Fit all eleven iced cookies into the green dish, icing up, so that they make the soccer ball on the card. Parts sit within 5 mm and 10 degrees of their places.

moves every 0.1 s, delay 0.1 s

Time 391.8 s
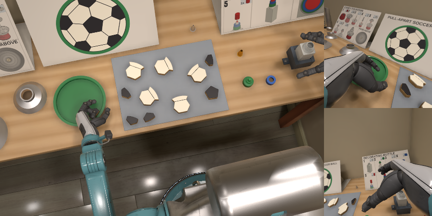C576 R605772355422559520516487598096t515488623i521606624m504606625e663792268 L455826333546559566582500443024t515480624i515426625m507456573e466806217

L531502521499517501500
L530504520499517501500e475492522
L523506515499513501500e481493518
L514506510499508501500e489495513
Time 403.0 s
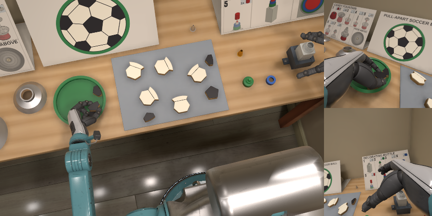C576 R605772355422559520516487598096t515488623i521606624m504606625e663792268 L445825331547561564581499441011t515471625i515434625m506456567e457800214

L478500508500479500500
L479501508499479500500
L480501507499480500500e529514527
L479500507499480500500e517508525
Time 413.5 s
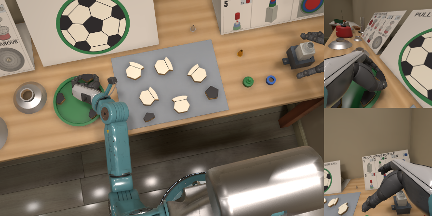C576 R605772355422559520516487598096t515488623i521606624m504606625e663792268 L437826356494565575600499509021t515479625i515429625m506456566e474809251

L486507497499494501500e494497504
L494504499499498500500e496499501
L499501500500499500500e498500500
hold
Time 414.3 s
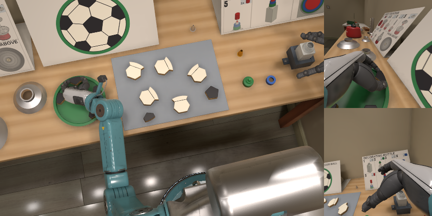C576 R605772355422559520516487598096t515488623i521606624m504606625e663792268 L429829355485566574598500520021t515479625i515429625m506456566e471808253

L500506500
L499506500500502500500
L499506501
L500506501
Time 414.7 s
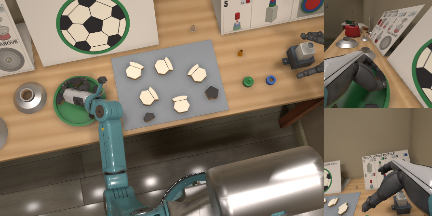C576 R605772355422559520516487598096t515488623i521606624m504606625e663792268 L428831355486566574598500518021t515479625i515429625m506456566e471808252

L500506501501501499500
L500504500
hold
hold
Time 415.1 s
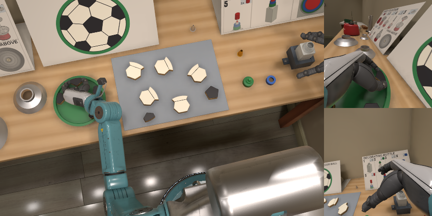C576 R605772355422559520516487598096t515488623i521606624m504606625e663792268 L428833355487565575598499517021t515479625i515429625m506456566e471808252

Lt500495499i501505500
L500499500t500498500i500502500
Lt500501500i500499500
L500497500
L500489500t500502500i500498500
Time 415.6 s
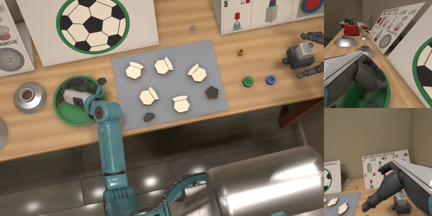C576 R605772355422559520516487598096t515488623i521606624m504606625e663792268 L428833355488565575598499517023t515480625i515428626m506456566e471808252

L502483499t500503500i500498500
L513484494500498501500t500505500i500496500m500500501
L526490488500497501500t500503500m500500504e513505492
L540495482501495500500m500500506e513506486
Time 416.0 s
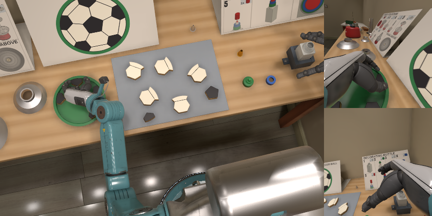C576 R605772355422559520516487598096t515488623i521606624m504606625e663792268 L432827353486565575598499519028t515483625i515424625m506457567e472808251

L549498477501493500500m500500506e511506484
L553500475501493500500e507504486
L553501476501493501500e508503490
L553501476501493501500i501499500m500500501e510503494
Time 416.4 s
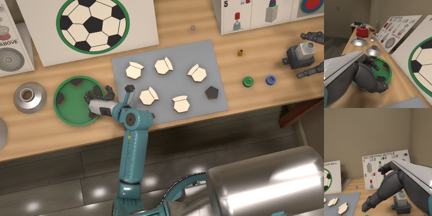C576 R605772355422559520516487598096t515488623i521606624m504606625e663792268 L455826342478564574596500529029t515484625i515423625m506457573e478811244

L554501475501493500500e519504496
L554501475500493500500e529505495
L554501476501493500500e536504495
L553503476501493501500e537503494
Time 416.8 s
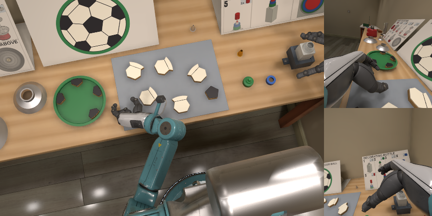C576 R605772355422559520516487598096t515488623i521606624m504606625e663792268 L474826333471563572593500537030t515484625i515422625m506457574e484812242

L551505477501493501500e536501494
L539507482500495500500e527499496
L525507489500497500500e513499500
L512505495e503500502
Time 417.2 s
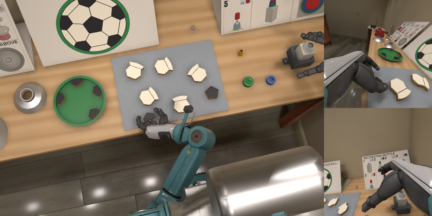C576 R605772355422559520516487598096t515488623i521606624m504606625e663792268 L492828324465562570589500545030t515484625i515422625m506457574e498813240

hold
hold
hold
L496506500t501502500i500498500
L493511501
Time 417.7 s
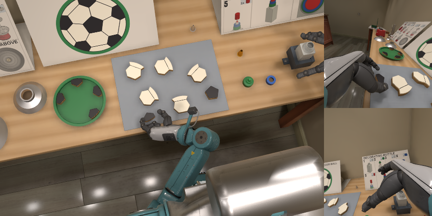C576 R605772355422559520516487598096t515488623i521606624m504606625e663792268 L494829323464562570589500546030t515484625i515422625m506457574e499813240

L495515501t500502500
L498514500
L500509500
hold
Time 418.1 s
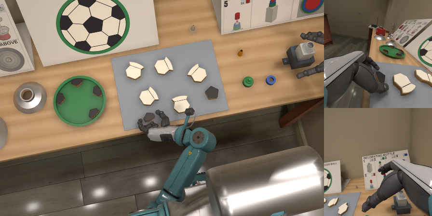C576 R605772355422559520516487598096t515488623i521606624m504606625e663792268 L492835323464562570589500546033t515486625i515420625m506457574e498813239

L500501500
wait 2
Lt500494500i500506500
L500499500t500488500i500511500
Lt500497500i500503500
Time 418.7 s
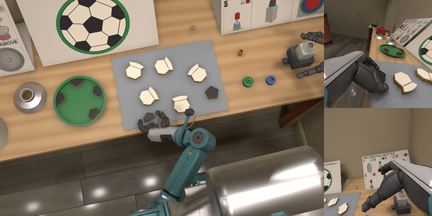C576 R605772355422559520516487598096t515488623i521606624m504606625e663792268 L492835323464562570589500546029t515484625i515423626m506457574e498813239

Lt500494499i500505499m500500497
Lt500498499m499500500
Lt500494499i500506499m500500498
L500495500m500500497
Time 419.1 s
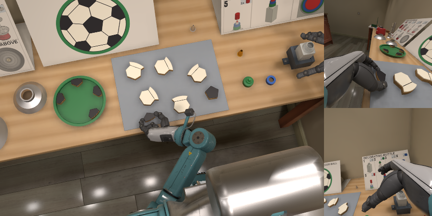C576 R605772355422559520516487598096t515488623i521606624m504606625e663792268 L492835323464562570589500546022t515479624i515428625m506457573e498813239

L500485500
L494478499500502500500m500500497
L483477499500506500500m500500497
L469484499500511500500e463500486
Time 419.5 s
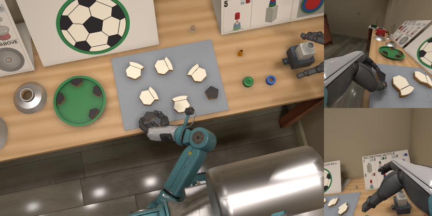C576 R605772355422559520516487598096t515488623i521606624m504606625e663792268 L492830323465562570590500545021t515478624i515428625m506457569e498813239

L458492499500515500500e448497478
L453498498500517500500e441491472
L452500498500518500500e439485470
L452500498501518501500e439477470
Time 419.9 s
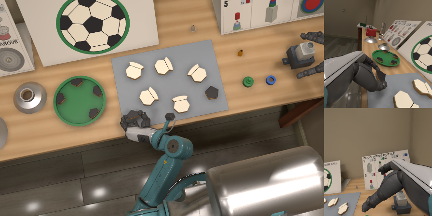C576 R605772355422559520516487598096t515488623i521606624m504606625e663792268 L476825323480562576597500526021t515478624i515428625m506457567e478811231

L452499498501518501500e439470472
L451499498500517500500e440461474
L451500499500517500500e442454477
L451500499500518500500
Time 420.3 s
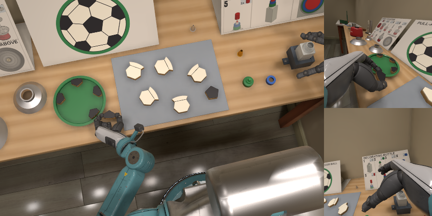C576 R605772355422559520516487598096t515488623i521606624m504606625e663792268 L457825323500562579600500500021t515478624i515428625m506457567e452799219

L452500499500518500500
L452500499500517500500
L452504500500517500500e475458493
L459507500500515500500e485473497
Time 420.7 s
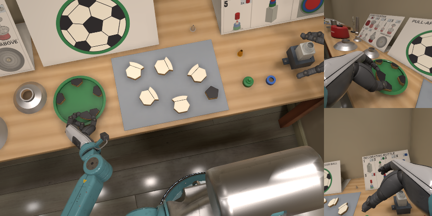C576 R605772355422559520516487598096t515488623i521606624m504606625e663792268 L434826323522562575596500471021t515478624i515428625m506457567e430773212

L471509499500511500500e493487500
L484507499500506500500e498496501
L494503500
hold
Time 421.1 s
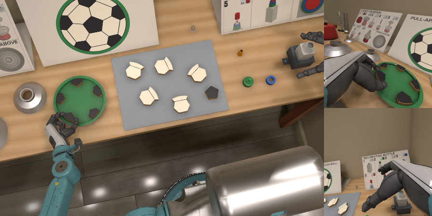C576 R605772355422559520516487598096t515488623i521606624m504606625e663792268 L424829322533562572591500458021t515478624i515428625m506457567e429770212

hold
L501501500
L500503500
L500505500500501500500
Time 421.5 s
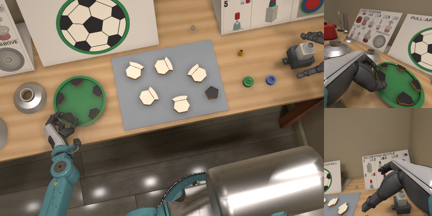C576 R605772355422559520516487598096t515488623i521606624m504606625e663792268 L424829323533562572591500458021t515478624i515428625m506457567e429770212

L500506501
L500506501
L500506500
L501506500
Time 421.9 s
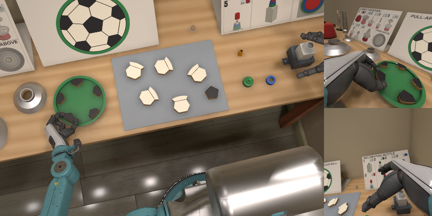C576 R605772355422559520516487598096t515488623i521606624m504606625e663792268 L424831323533562571591500457021t515478624i515428625m506457567e430772213

L500506500500500499500
L500505500
L500504500
hold
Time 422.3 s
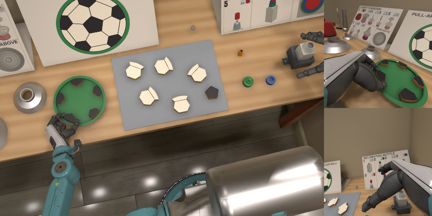C576 R605772355422559520516487598096t515488623i521606624m504606625e663792268 L424834323534561571590499457021t515478624i515428625m506457567e431774213

L500501500
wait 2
L500499500t500497500i500504500m500499499
Lt500499500i500501500m500500499
L500499500t500501500i500499500m500501500
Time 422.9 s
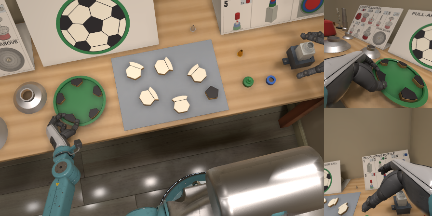C576 R605772355422559520516487598096t515488623i521606624m504606625e663792268 L424834323534561571591499457022t515479624i515428625m506456567e431775213

L500497500t500501500m500501501
L500489500t500502500i500498500
L502482501500501500500t500503500i500497500
L513482502500504500500t500506500i500494500m500500501
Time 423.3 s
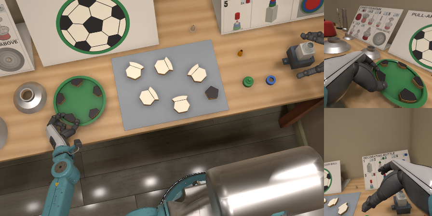C576 R605772355422559520516487598096t515488623i521606624m504606625e663792268 L424832323534561571591499458024t514480625i515427625m506457567e430773213

L527486504500507500500m500500504
L541492506500510500500m500500505
L550497507500512500500t501502500m500499505e498502508
L554500507500513500500
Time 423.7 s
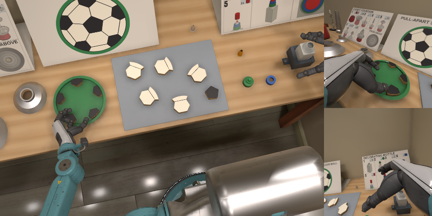C576 R605772355422559520516487598096t515488623i521606624m504606625e663792268 L435826324540561568586499450032t514485625i515421625m506457571e428769213

L554500508500514500500t501500500
L554500508500514500500m500500501
L554500508500514500500
L555500507500514500500e503513518
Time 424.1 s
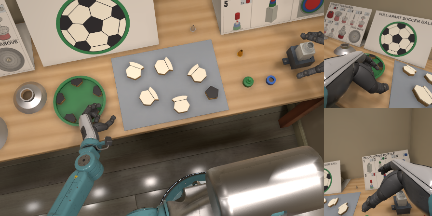C576 R605772355422559520516487598096t515488623i521606624m504606625e663792268 L458826327552562559575500434033t515486625i515421625m506456574e429773218

L554499507500514500500e504513520
L554500508500513500500e506515522
L555500508500513499500
L554500508500514500500
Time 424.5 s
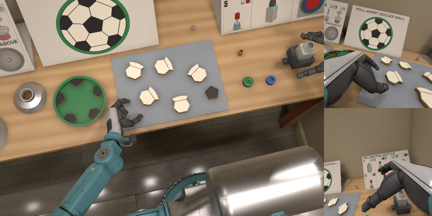C576 R605772355422559520516487598096t515488623i521606624m504606625e663792268 L485826330563562546559500419033t515486625i515421625m506456574e432782229

L554500508500514500500
L554502508500514500500
L552504507500513500500
L540506506500510500500e513511524
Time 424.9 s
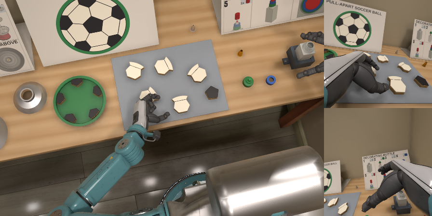C576 R605772355422559520516487598096t515488623i521606624m504606625e663792268 L505827332571562534544500410033t515486625i515421625m506456574e437788238

L526506504500506500500e508506517
L512504502500503499500e504503508
hold
hold
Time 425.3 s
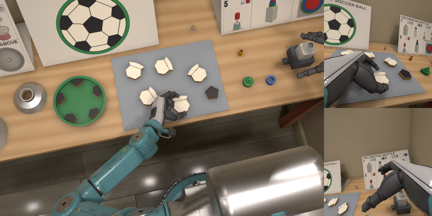C576 R605772355422559520516487598096t515488623i521606624m504606625e663792268 L518829334574562527534500406033t515486625i515421625m506456574e441791245

hold
hold
L500503501t500503500i500497500
L500505503t500508500i500492500
L501506504t500510500i500490500
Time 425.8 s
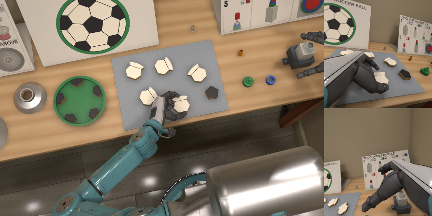C576 R605772355422559520516487598096t515488623i521606624m504606625e663792268 L518829334574561527534500406033t515486625i515420625m506456574e441791245

L501507504
L501510502
L500512500t500501500
L500509500
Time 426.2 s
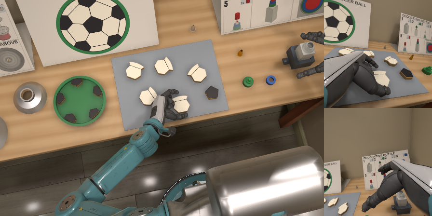C576 R605772355422559520516487598096t515488623i521606624m504606625e663792268 L518833335574561527534500406047t515496625i515411625m506456574e443793246

L500504500
hold
hold
Lt500498500i500503500
Lt500493500i500509500
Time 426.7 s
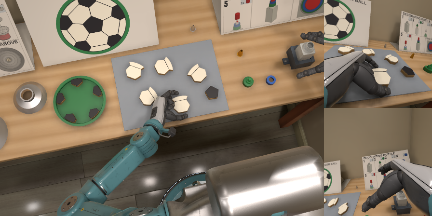C576 R605772355422559520516487598096t515488623i521606624m504606625e663792268 L518835335574561527534500406047t515496625i515411625m506456574e444794245

Lt500489500i500512500
Lt500490500i500505500
Lt500502500
Lt500499500i501504500
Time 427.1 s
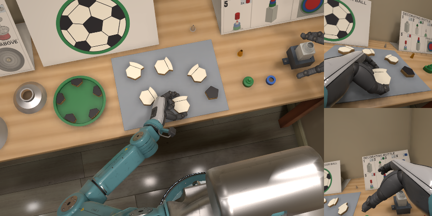C576 R605772355422559520516487598096t515488623i521606624m504606625e663792268 L518835335574561527534500406036t515488625i515418625m506456574e444794245

L500498500t500498500i501507500m500500497
L500490500t500496500
L498481500t500495500m500500497
L488477501500498500500t501494500m500500497
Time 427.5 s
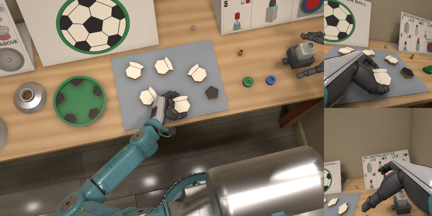C576 R605772355422559520516487598096t515488623i521606624m504606625e663792268 L518832335574561527534500406037t515490625i515420625m506456571e443793245

L475479503500495500500m500500497
L462487504500493500500m500500497
L454495504500492500500e482482487
L450499505500491500500e483482486
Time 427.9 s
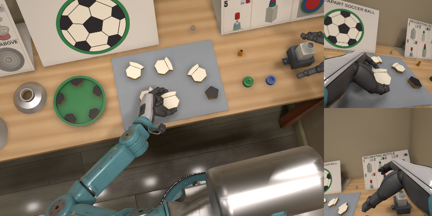C576 R605772355422559520516487598096t515488623i521606624m504606625e663792268 L506825337572561532541500409037t515490625i515420626m506456568e437788243

L449500505500490500500e486483486
L449500505500490500500
L449500505500491500500
L450501505500491500500
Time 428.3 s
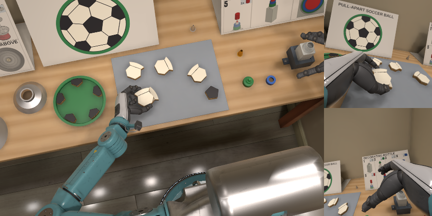C576 R605772355422559520516487598096t515488623i521606624m504606625e663792268 L482825340566561543555500416037t515490625i515420626m506456567e430779236

L450500505500490500500
L450500505500490500500
L449500505500490500500
L450500505500490500500
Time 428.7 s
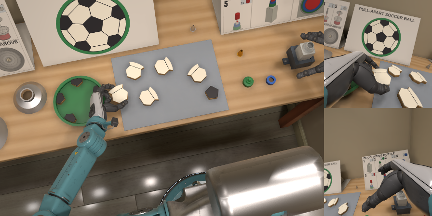C576 R605772355422559520516487598096t515488623i521606624m504606625e663792268 L460825342560561552566499425037t515490625i515420626m506456567e427774233

L450500505500490501500
L450501505500491501500e495491501
L450501505500491500500e495491504
L450503506500490500500e497495505
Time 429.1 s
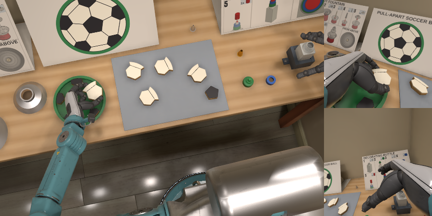C576 R605772355422559520516487598096t515488623i521606624m504606625e663792268 L441825344553562558574500433037t515490625i515420626m506456567e426771233

L452506505500490500500
L463508504500493500500
L477508503500495501500
L489506501
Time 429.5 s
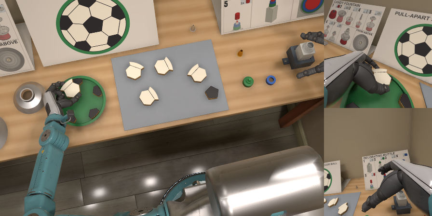C576 R605772355422559520516487598096t515488623i521606624m504606625e663792268 L423828347546561564582499442037t515490625i515420626m506456567e425770235

L497502500500499500500
hold
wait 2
L500501500
L499503501501502500500
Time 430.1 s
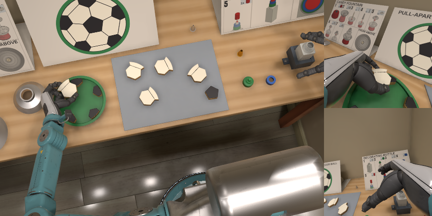C576 R605772355422559520516487598096t515488623i521606624m504606625e663792268 L422829347545561565582500443037t515490625i515420626m506456567e426771236

L499504501
L499505500
L500505500
L500505500
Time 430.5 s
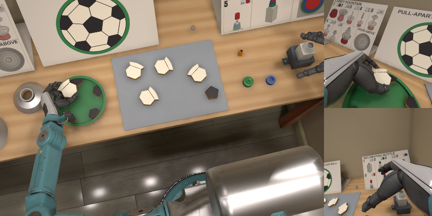C576 R605772355422559520516487598096t515488623i521606624m504606625e663792268 L421830347546561565581500442037t515490625i515420626m506456567e426772236

L500505500
L500506500
L500504500
hold
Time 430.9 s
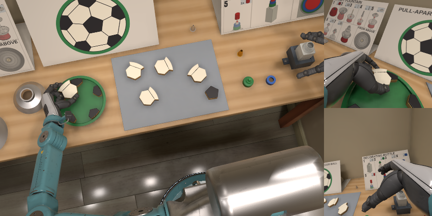C576 R605772355422559520516487598096t515488623i521606624m504606625e663792268 L421833347546561565581500442037t515490625i515420626m506456567e427774237

hold
L500500500t500497500i500502500
L500499500t500501500i499500500
Li500499500
L500497500t500502500i500498500
L500490500t500502500i500498500
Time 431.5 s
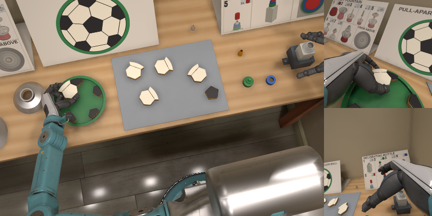C576 R605772355422559520516487598096t515488623i521606624m504606625e663792268 L421833347546561565581500442038t515491625i515419626m506456567e427774237

L502483501t500503500i500497500
L513484503500497500500t500506500i500492500m500500503
L526490506499494500500t500504500m500500505
L539496509499490501500m500500505e515525499
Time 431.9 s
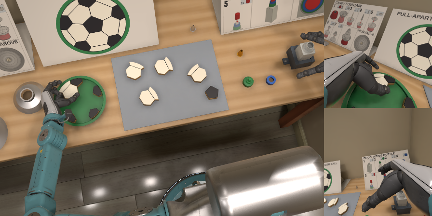C576 R605772355422559520516487598096t515488623i521606624m504606625e663792268 L423827348545561565582500443043t515494625i515415626m506456568e426772236

L547499512499488501500m500500504e522534505
L551500513500487501500e529539511
L552500513499486500500e534540517
L552499513499486500500e539538522
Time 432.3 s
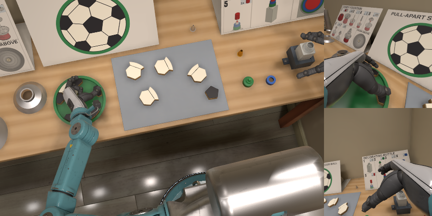C576 R605772355422559520516487598096t515488623i521606624m504606625e663792268 L441826352533562571590500457048t515496625i515410626m506457574e434785237

L552500513499486500500e543535526
L552500513499486501500e547531529
L552500513499486501500e550526532
L552500513499487500500e552520532
